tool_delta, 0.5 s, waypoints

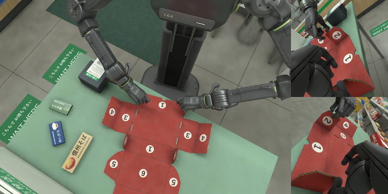R -12 1013 392, 10 99 -8, 81 -13 -58, 16, tips 14 23 86, 13 66 91, 6 37 62, -9 33 56, -18 33 50. L 196 1013 363, -13 99 2, 98 13 -14, 16, tips 13 -22 86, 13 -66 91, 5 -37 63, -9 -34 56, -18 -33 50. Base. Camera 1080, 1 93 37, 100 -1 0

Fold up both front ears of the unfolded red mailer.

R511546532499497525511t501489504i500499500r500500500l500500500 L506450532501501500510t502510504i500500500m500500500r500500500l500500499 B500500500
